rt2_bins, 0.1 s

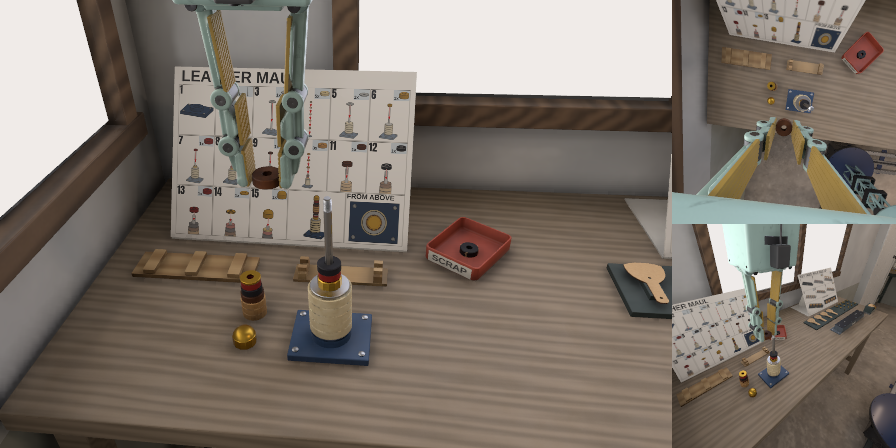R 617 751 299, 0 1 -100, 0 -100 -1, 31. Camera 113 623 562, 83 9 -56, 10 -100 -2

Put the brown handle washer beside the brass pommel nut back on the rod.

0 136 115 125 128 128 128 255
